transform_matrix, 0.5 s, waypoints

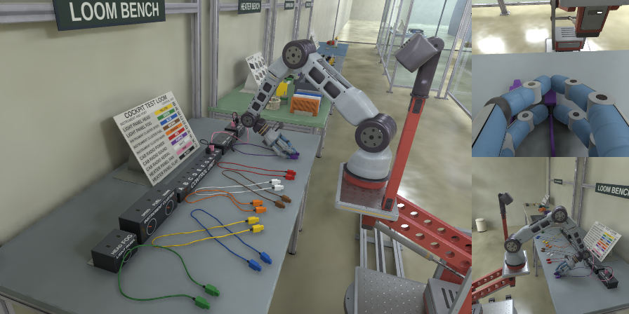R 609 -156 28, -82 1 -57, 1 100 0, 0, tips 18 -5 148, 18 7 149, -18 10 147, -18 -10 147. Base. Camera 420 1260 679, 28 -86 -44, -94 -33 4
matrix: -0.572 0.008 -0.820 0.609 0.005 1.000 0.006 -0.156 0.820 -0.001 -0.572 0.028; gripper: 0.000; thumb: 0.018 -0.005 0.148; index: 0.018 0.007 0.149; middle: -0.018 0.010 0.147; ring: -0.018 -0.010 0.147
base: 0.000 0.000 0.000

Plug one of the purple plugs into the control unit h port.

matrix: -0.573 -0.002 -0.819 0.614 0.000 1.000 -0.002 -0.156 0.819 -0.001 -0.573 0.056; thumb: 0.018 0.008 0.140; index: 0.018 -0.014 0.137; middle: -0.018 -0.010 0.138; ring: -0.018 0.010 0.138
